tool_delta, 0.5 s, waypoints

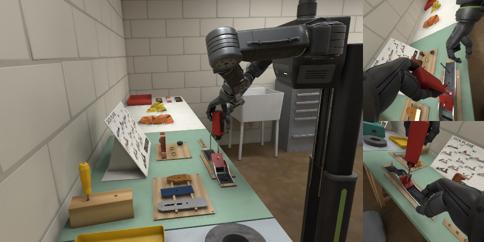R 210 386 1162, 15 94 -30, -89 0 -45, 16, tips 12 26 104, 20 54 105, 6 53 105, -8 34 55, -18 33 50. L 155 284 1035, 2 100 0, 73 -1 -68, 35, tips 8 -15 104, 18 -62 105, 4 -63 105, -11 -61 102, -24 -58 92. Base. Camera 1357, -1 27 96, 100 3 0

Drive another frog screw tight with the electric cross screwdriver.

R500500500t500501500m500500500l500500500 L501501515501501500485t505457481i498524492m500515495r501507498l500500500 B500500500
